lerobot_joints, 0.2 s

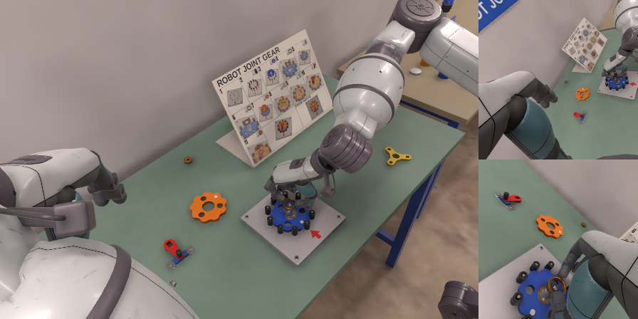R joints 145 21 -102 119 65 -81 98, 650 112 66, 0 -1 -100, 100 7 0, 15, tips 24 33 134, 26 81 136, 9 55 79. L joints 149 60 -56 61 104 -115 -35, 669 560 479, 0 0 -100, -61 79 0, 119, tips 21 14 152, 30 -130 154, 6 -130 154. Torso joints 280. Base. Camera 380 644 820, 45 -56 -70, -83 -55 -9
{"right_j1.pos": 144.8, "right_j2.pos": 20.9, "right_j3.pos": -102.0, "right_j4.pos": 118.9, "right_j5.pos": 65.3, "right_j6.pos": -80.7, "right_j7.pos": 98.1, "right_grip.pos": 13, "right_thumb_x.pos": 24.2, "right_thumb_y.pos": 32.6, "right_thumb_z.pos": 133.8, "right_index_x.pos": 25.7, "right_index_y.pos": 81.1, "right_index_z.pos": 135.9, "right_middle_x.pos": 8.6, "right_middle_y.pos": 55.2, "right_middle_z.pos": 78.6, "left_j1.pos": 149.2, "left_j2.pos": 59.6, "left_j3.pos": -56.3, "left_j4.pos": 61.3, "left_j5.pos": 103.7, "left_j6.pos": -115.3, "left_j7.pos": -34.6, "left_grip.pos": 100, "left_thumb_x.pos": 21.4, "left_thumb_y.pos": 13.5, "left_thumb_z.pos": 151.9, "left_index_x.pos": 29.9, "left_index_y.pos": -129.6, "left_index_z.pos": 153.6, "left_middle_x.pos": 5.8, "left_middle_y.pos": -130.1, "left_middle_z.pos": 154.5, "t1.pos": 279.7, "forward.pos": 0.0, "left.pos": 0.0, "turn_left.pos": 0.0}

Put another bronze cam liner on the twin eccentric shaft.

{"right_j1.pos": 144.6, "right_j2.pos": 21.0, "right_j3.pos": -102.1, "right_j4.pos": 118.9, "right_j5.pos": 65.1, "right_j6.pos": -80.6, "right_j7.pos": 98.1, "right_grip.pos": 0, "right_thumb_x.pos": 24.0, "right_thumb_y.pos": 38.4, "right_thumb_z.pos": 131.4, "right_index_x.pos": 26.7, "right_index_y.pos": 73.3, "right_index_z.pos": 132.6, "right_middle_x.pos": 8.6, "right_middle_y.pos": 55.2, "right_middle_z.pos": 78.5, "left_j1.pos": 149.2, "left_j2.pos": 59.6, "left_j3.pos": -56.3, "left_j4.pos": 61.3, "left_j5.pos": 103.7, "left_j6.pos": -115.3, "left_j7.pos": -34.6, "left_grip.pos": 100, "left_thumb_x.pos": 21.4, "left_thumb_y.pos": 13.5, "left_thumb_z.pos": 151.9, "left_index_x.pos": 29.9, "left_index_y.pos": -129.6, "left_index_z.pos": 153.6, "left_middle_x.pos": 5.8, "left_middle_y.pos": -130.1, "left_middle_z.pos": 154.5, "t1.pos": 279.7, "forward.pos": 0.0, "left.pos": 0.1, "turn_left.pos": 0.0}
